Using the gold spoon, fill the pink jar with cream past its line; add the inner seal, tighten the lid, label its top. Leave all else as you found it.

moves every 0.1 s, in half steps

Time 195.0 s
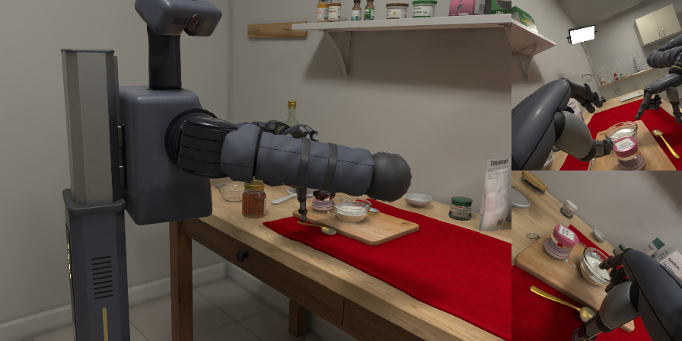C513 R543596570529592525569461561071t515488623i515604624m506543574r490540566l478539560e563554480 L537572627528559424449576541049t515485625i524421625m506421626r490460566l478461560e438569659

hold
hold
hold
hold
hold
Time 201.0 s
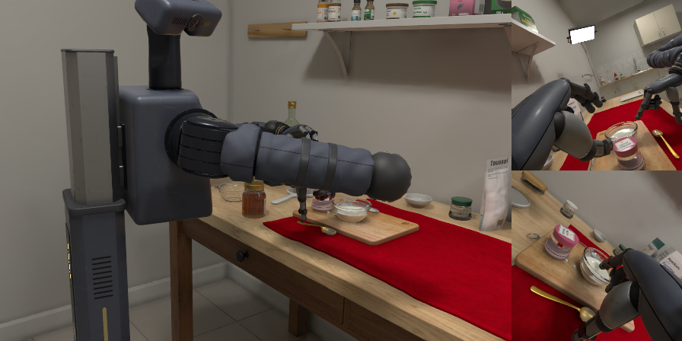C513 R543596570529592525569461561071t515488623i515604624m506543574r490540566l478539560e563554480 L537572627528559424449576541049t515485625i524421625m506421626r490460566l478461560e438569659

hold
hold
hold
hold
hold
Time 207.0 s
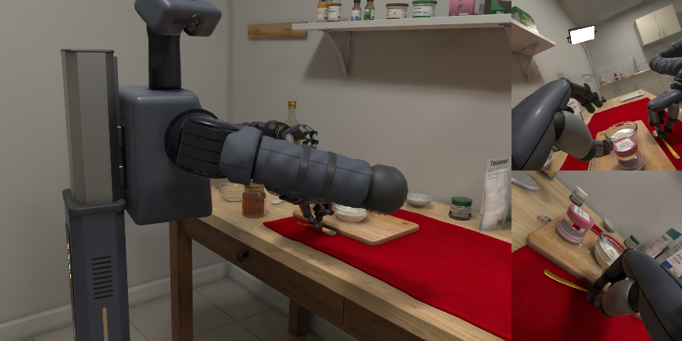C513 R543609571525594523570466563000t515541624i517551625m506544567r490541560l479540554e562560479 L537572627528559424449576541049t515485625i524421625m506421626r490460566l478461560e438569659

Rt500495500i499507500m500500506r500500502l500500503
Rt501492500i499509500m500500506l500500503
Ri499510500m500500505r500500502
Ri499508500m500500502l500500502
Ri500503500r500500502
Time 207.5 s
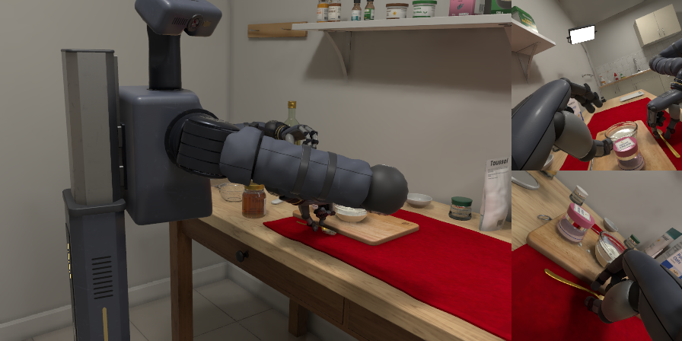C513 R543609571525594523570466563004t515533624i516561625m506544574r490541563l478540557e562560479 L537572627528559424449576540049t515485625i524421625m506421626r490460566l478461560e438569659

Rr500500502
R500500500499500502500i500499501r500500502l500499501
R502500501496500505500
R504500502490500509500r500499501l501499501
R504500502487498514500
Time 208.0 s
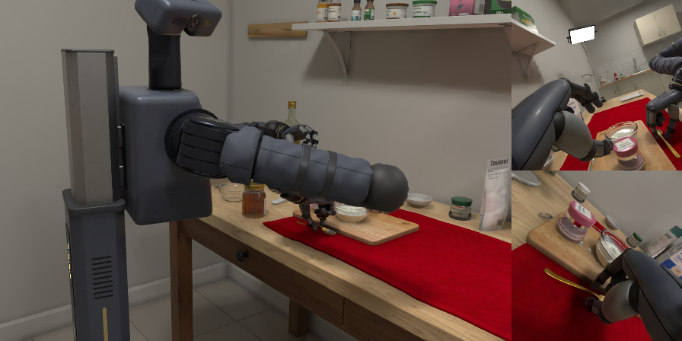C513 R543610571523595520571469564005t516533624i516561626m506544574r490541565l478539559e562559480 L537572627528559424449576541049t515485625i524421625m506421626r490460566l478461560e438569659

R502500501487498514500
R500502500492498509500
R499504502496500505500
hold
hold
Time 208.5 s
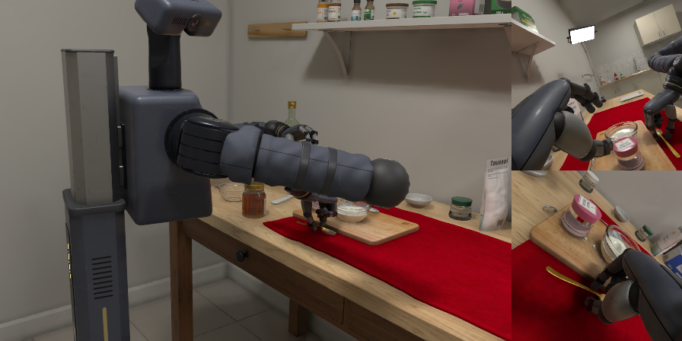C513 R543610571514598513572481566005t515533624i516561626m506544574r490540566l479539560e562557480 L537572627528559424449576541049t515485625i524421625m506421626r490460566l478461560e438569659

hold
R501502498t500503501i501493500
hold
R500502500t500504500i501493499
Rt500505500i501493499
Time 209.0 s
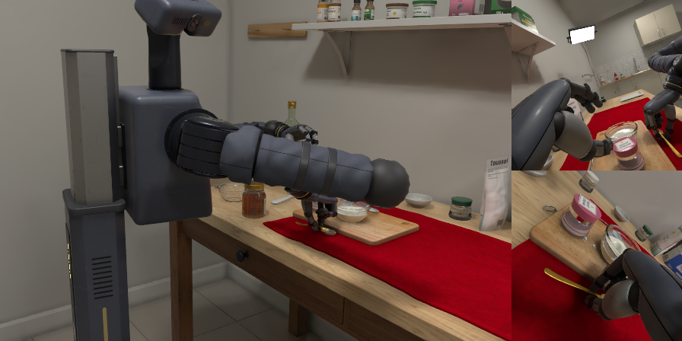C513 R543610571514598513572481566000t515536625i517555626m506544574r490540566l479539560e562557480 L537572627528559424449576541049t515485625i524421625m506421626r490460566l478461560e438569659

Rt499505500i500494499
Rt500502499i500497499
Rt500508497i501491497m500500498r500500499l500500499
Rt501513495i502487495m500500497r500500497l500500497
Rt501514496m500500497l501500497
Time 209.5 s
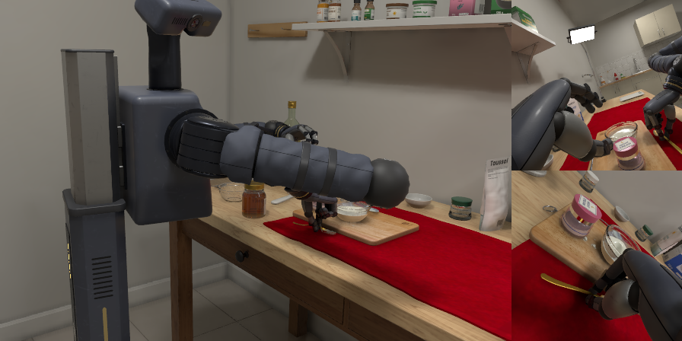C513 R544610571514598513572481566000t515537624i517548625m506544573r490540565l479539559e562557480 L537572627528559424449576540049t515485625i524421625m506421626r490460566l478461560e438569659

Rm500500497r500500497
Rm500500497r500500497l501501497
R500498500t502514496i501492497m500500497
R500490500m500500497r500500497
R500482500m500500497r500500497l500500498e504482500
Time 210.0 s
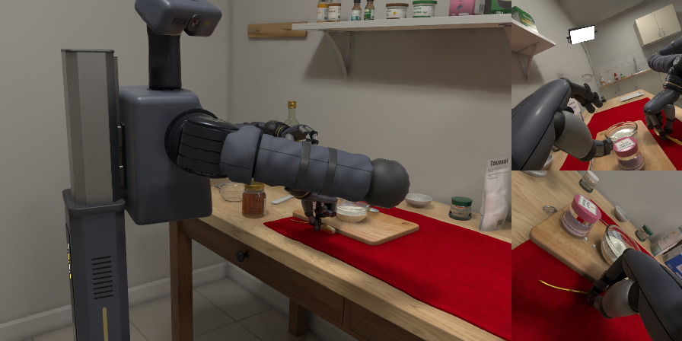C513 R543610571514598513572481566000t514539624i517547624m506544568r490540560l479540554e562557480 L537572627528559424449576541049t515485625i524421625m506421626r490460566l478461560e438569659

R500478500
R500476500503500497500m500500497r500501498l500500498
R504476502508500492500
R506478502509500489500
R503482503509500489500m500501498r499501499l500501499
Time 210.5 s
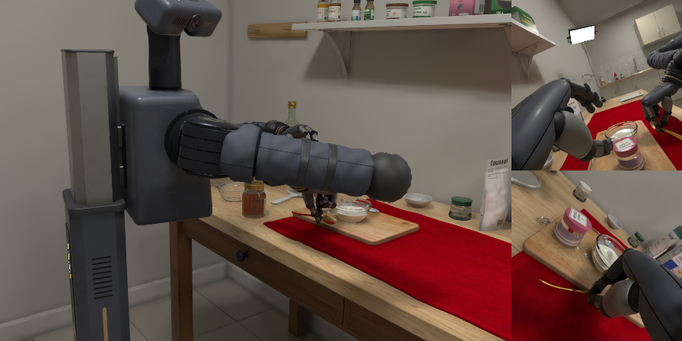C513 R544604571518597516572476565000t514539624i517547624m506544564r491541558l479540552e563554480 L537572627528559424449576541049t515485625i524421625m506421626r490460566l478461560e438569659

R501488503508500492500
hold
R500498500503500499500r500501499l500501499
hold
hold
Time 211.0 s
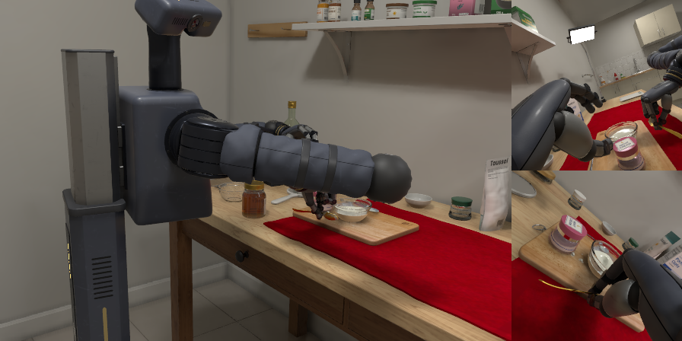C513 R545602572522595521570469564000t514539624i517547624m506545563r490542556l478542551e563554479 L537572627528559424449576541049t515485625i524421625m506421626r490460566l478461560e438569659

R512500492497504501500
R526500485494508504500
R537500479492514508500
R543500475491516507500e502480479
R546500474491516507500
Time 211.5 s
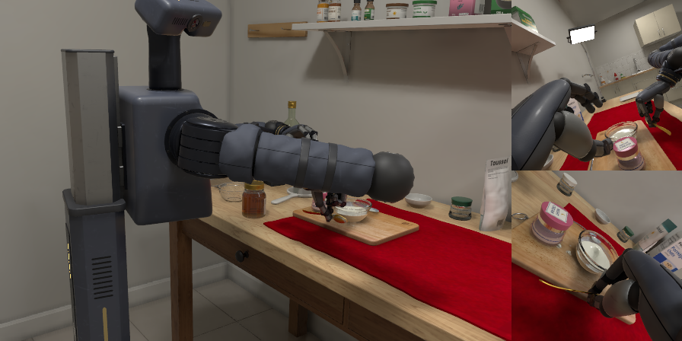C513 R552602567520597514577476559000t514539624i517547624m506545563r490542556l478542551e563552475 L537572627528559424449576541049t515485625i524421625m506421626r490460566l478461560e438569659

R546500474491516507500
R547502477490516509500
R548504484490516509500
R545510495492512508500
R540514504495508507500
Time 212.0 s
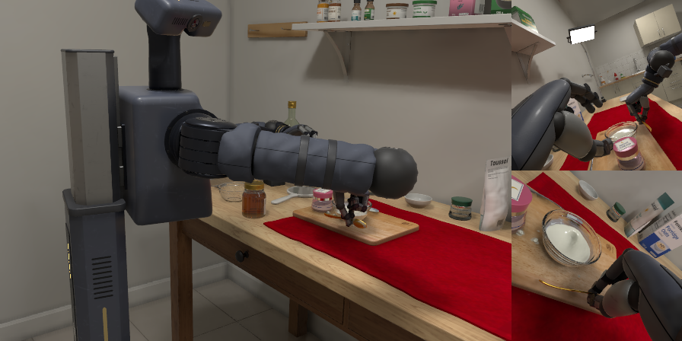C513 R564604562514599503586487549000t514539624i517547624m506545563r490542556l478542551e563550472 L537572627528559424449576541049t515485625i524421625m506421626r490460566l478461560e438569659

R524514506
R510512502497500501500
R502508501
hold
hold
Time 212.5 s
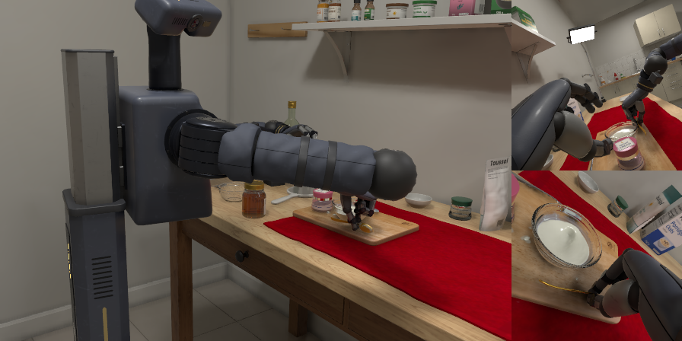C513 R568606563512599501587489548000t514539624i517547624m506545563r490542556l478542551e563551472 L537572627528559424449576541049t515485625i524421625m506421626r490460566l478461560e438569659

hold
R498502499t501506498i501495498
Rt499500500i500501500
R500502500t500498500
Rt500498500i499503501
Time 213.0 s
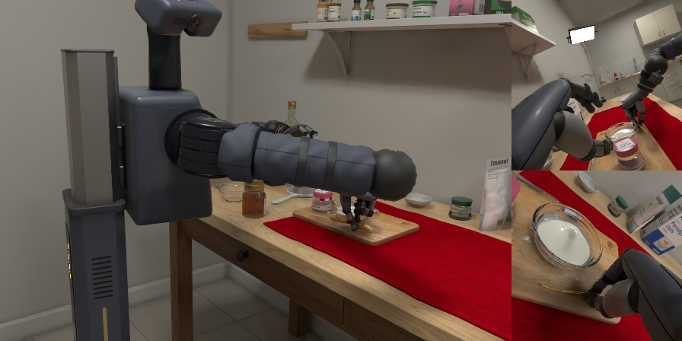C513 R568606563512599501587489548000t513537625i517547624m506545563r490542556l478542551e563551473 L537572627528559424449576541049t515485625i524421625m506421626r490460566l478461560e438569659

Rt501497500i499505502
Rt501492500i498514501m500499503r500499502l500499501
Rt502487500i497519501m500499507r500497503l501497503
Rt503486500i499512500m500498507r500499506l501498505
Rt502488500i499505500m500500506
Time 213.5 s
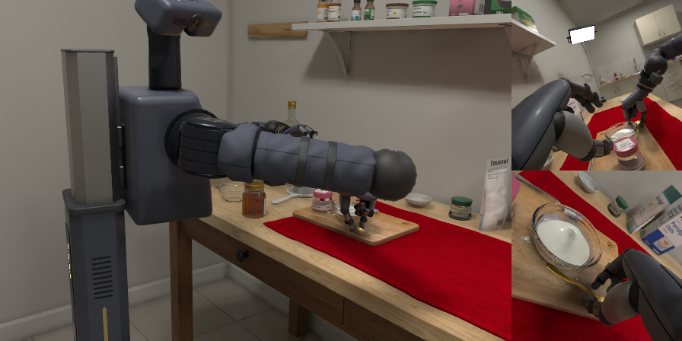C513 R568606563512599501587489548010t514529624i515564626m506544569r490540559l479539554e563551473 L537572627528559424449576541049t515485625i524421625m506421626r490460566l478461560e438569659

Rt502491500m500500505r500500504l500500502
Rm500500502r500500502l500500503
Rm500500502r500500502
Rt500497501m500500502r500500502l500500503
Rt500498501r500500502
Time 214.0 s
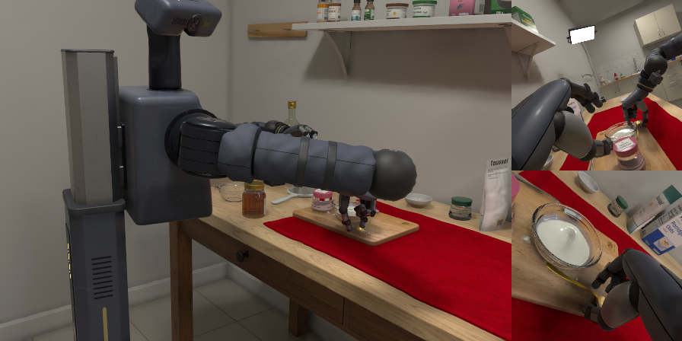C513 R568606563512599501587489548015t516523623i515563626m507543573r490540564l478539558e563551473 L537572627528559424449576541049t515485625i524421625m506421626r490460566l478461560e438569659

Rt500499502r500500502
Rt500500501
Rt500500501
Rt500500501
R501500498t500500501
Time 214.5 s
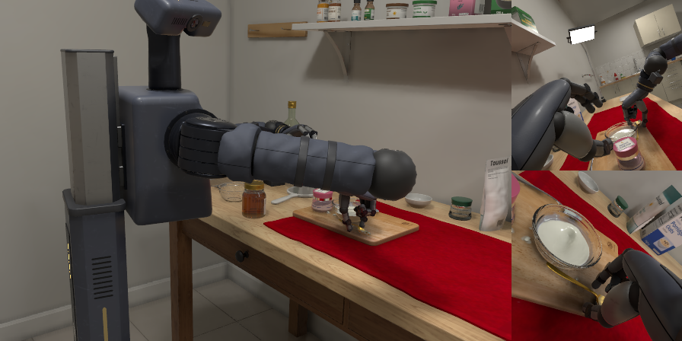C513 R568606563512599501587489548014t515525625i515563626m507543574r490540566l478539559e563551473 L537572626528559424449576541049t515485625i524421625m506421626r490460566l478461560e438569659

R501490498t500501501e501490498
R498478499503500499500t500501500e501484498
R489468495505498493500t499504499e501484494
R474470489509494489500t499505499e498492484
R458488480513488484500e495506472
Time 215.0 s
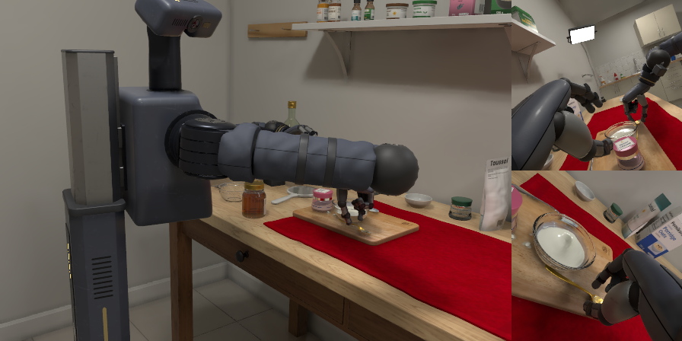C513 R565601562516599505585484550010t515528625i515563626m507543574r490540566l478539559e563548470 L537572627528559424449576540049t515485625i524421625m506421626r490460566l478461560e438569659

R446506473518484479500t500503500
R438514472520484478500
R442512473520484478500
R455510479516488483500
R467508486512492488500e492522488
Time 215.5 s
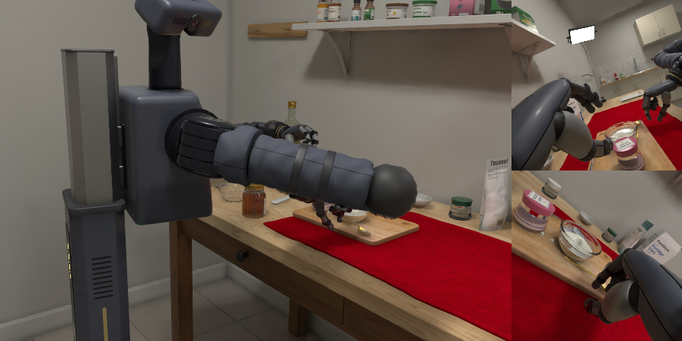C513 R551602556532592524573460556007t515531625i515563626m507543574r490540566l478539559e560556461 L537572627528559424449576541049t515485625i524421625m506421626r490460566l478461560e438569659

Re499504497
R496502498501498498500
hold
hold
Rt501500500i500501500
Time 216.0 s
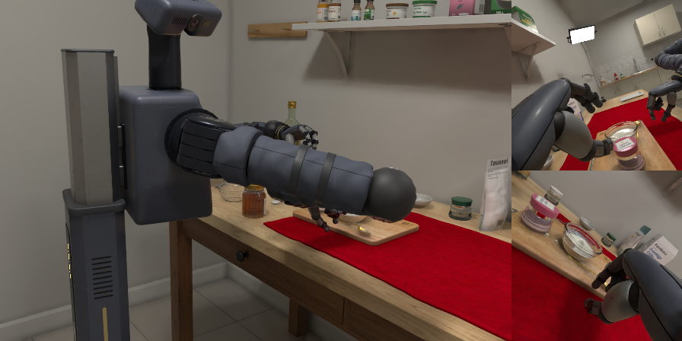C513 R549603555534590527570456556007t515531625i515563626m507543574r490540566l478539559e560557461 L537572627528559424449576541049t515485625i524421625m506421626r490460566l478461560e438569659

Rt520509499i499515501m499500509r500500502l501500501
Rt542526488i500543496m497518539r499503524l500499509
Rt548544473i506563483m495566549r495536552l495512534
Rt530554459i511560474m496598524r493589539l485550542
Rt505549458i509537477m501592489r494596510l478579519
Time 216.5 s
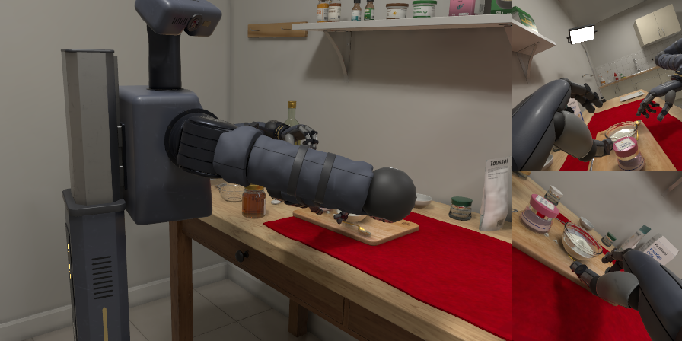C513 R549603555534590527570456556027t567571601i520624613m502602627r486574619l475551594e560557461 L537572627528559424449576541049t515485625i524421625m506421626r490460566l478461560e438569659

Rt489533473i507517486m503551476l482567496
Rt492515486i503503498m502511492l493533486
Rt494502501i502495505m501485511l501511491
Rt495490512i502484514m500433520r501467516l503492506
Rt487483518i502479516m501399486r505415505l511449513
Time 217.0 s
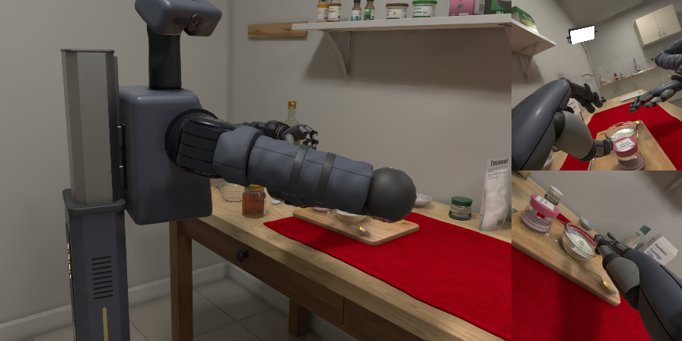C513 R549603555534590527570456556016t557600578i527634607m504627621r483633608l459617591e560557461 L537572627528559424449576541049t515485625i524421625m506421626r490460566l478461560e438569659

Rt479481515i502477514m501411451r507402464l518420487
Rt478486509m501456441r505436439l515434457
Rt487493504i500491504r502481450l511471454
Rt496497500l504497476
Rt500497501m500501496
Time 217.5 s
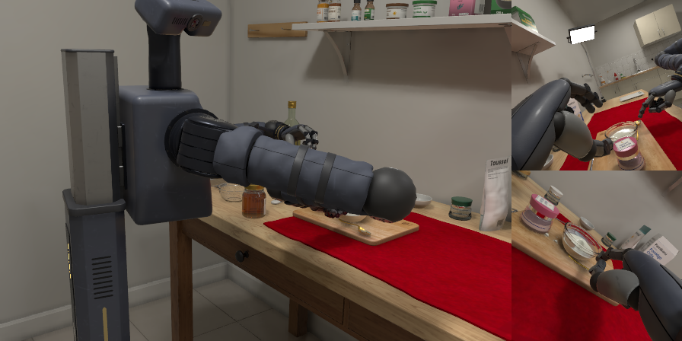C513 R549603555534590527570456556000t533581594i529611621m505540566r490538560l478537558e560557461 L537572627528559424449576541049t515485625i524421625m506421626r490460566l478461560e438569659

R502502501l501500496
R507510505t500497501l500500498
R509518508t499499500m500500499l500500498
R513522510
R517524512l500501499
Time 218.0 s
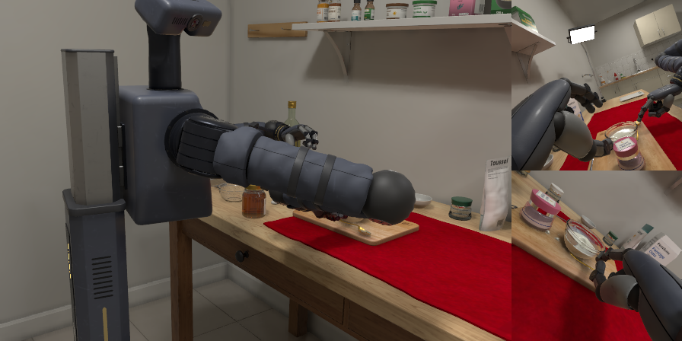C513 R551606557534590527570457556000t533578595i528610621m505541564r490538559l478537555e560558461 L537572627528559424449576541049t515485625i524421625m506421626r490460566l478461560e438569659

R517526512
R515526511
R512522507
R508518506
R503514503
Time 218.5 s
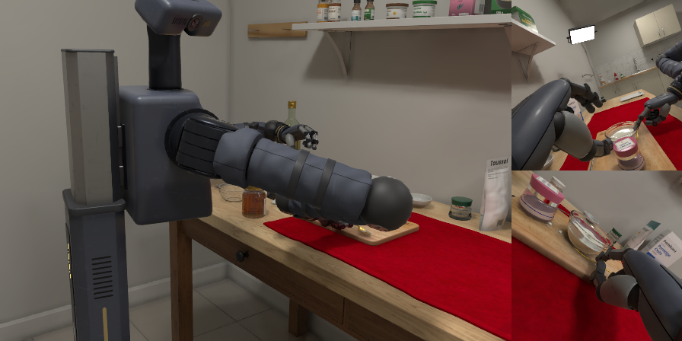C513 R555612559534590527570457556000t533578594i528610621m505540564r490538559l478538554e559562462 L537572627528559424449576541049t515485625i524421625m506421626r490460566l478461560e438569659

R500512500
hold
R500504500i500498501
Ri500497501
Ri500496502
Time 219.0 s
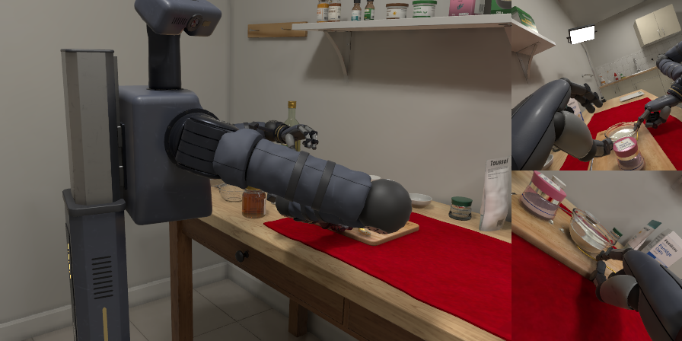C513 R555614559534590528570456556000t533578594i529613620m505540564r490538559l478538554e559563462 L537572627528559424449576541049t515485625i524421625m506421626r490460566l478461560e438569659

hold
Ri500495502
hold
hold
Ri500496501
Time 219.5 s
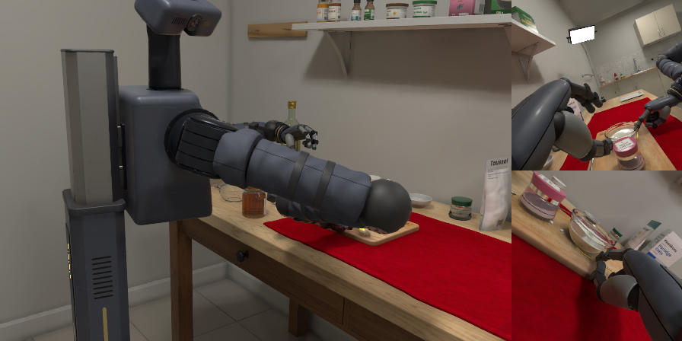C513 R555614559535590528570456556000t533578594i529611621m505540564r490538559l478538554e559563462 L537572627528559424449576541049t515485625i524421625m506421626r490460566l478461560e438569659

Ri500496501
Ri500496501
R498504499
R493504501499496502500i500496502
R490504504499494502500e503494503
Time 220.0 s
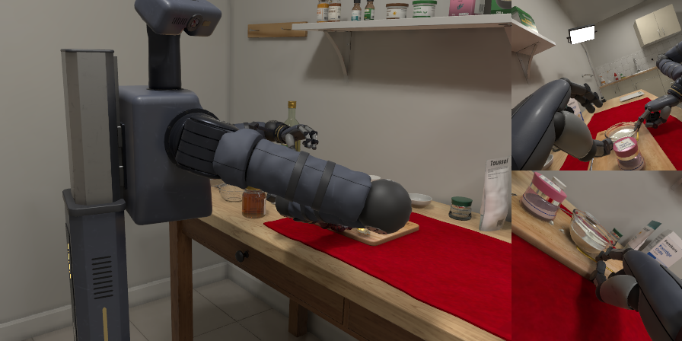C513 R555614560534590528569456557000t533578594i529610621m505540564r490538559l478538554e559563462 L537572627528559424449576541049t515485625i524421625m506421626r490460566l478461560e438569659

R487502505497492501500
R483502508497492501500i500495502
R483502508499492502500
R486500507500492500500i500499500
R488500508500494500500i500502499
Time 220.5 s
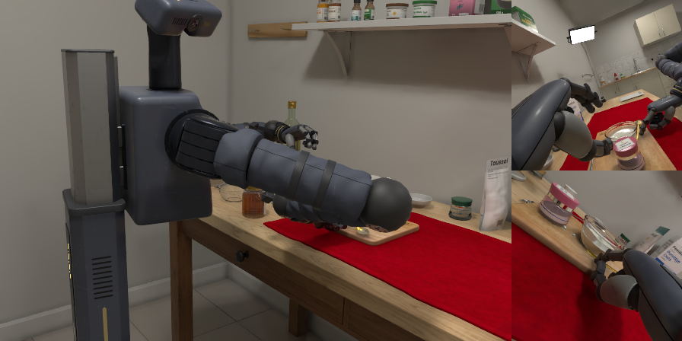C513 R551614562532590530565456562000t533578594i529606623m505540564r490538559l478538554e559562464 L537572627528559424449576540049t515485625i524421625m506421626r490460566l478461560e438569659

R487500510500494500500i500503499
R489500511500492500500i500503499
R488500512500492500500
R488498512500494500500
R488498512500494500500
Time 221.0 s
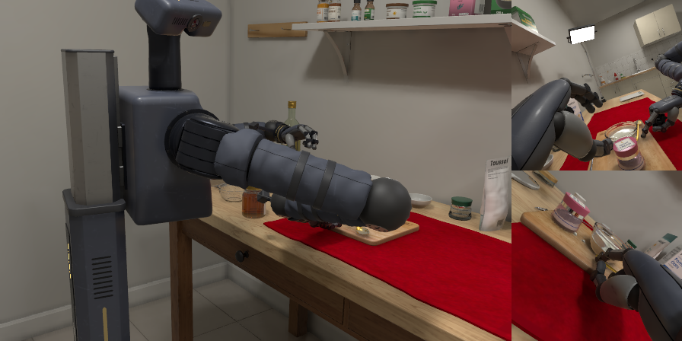C513 R547614565530590532561456566000t533578594i529610622m505540564r490538559l478538554e560563466 L537572627528559424449576541049t515485625i524421625m506421626r490460566l478461560e438569659

R491500511500494500500
R492500508500496500500e502494510
hold
hold
hold
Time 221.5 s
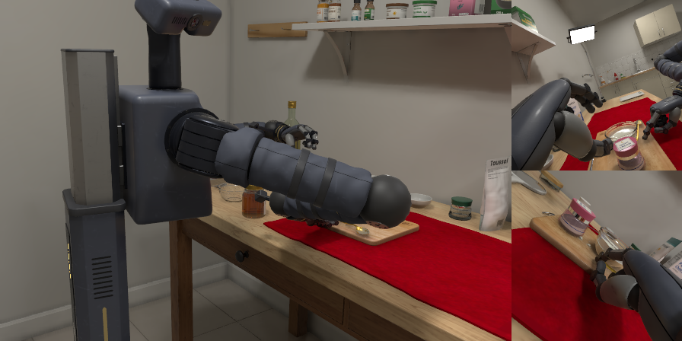C513 R546614566529590533559456568000t533578594i529610622m505540564r490538559l478538554e560562467 L537572627528559424449576541049t515485625i524421625m506421626r490460566l478461560e438568659

R500500500
R500496496499502502500
R501484487496506505500
R506476476493510506500
R518476468493514506500
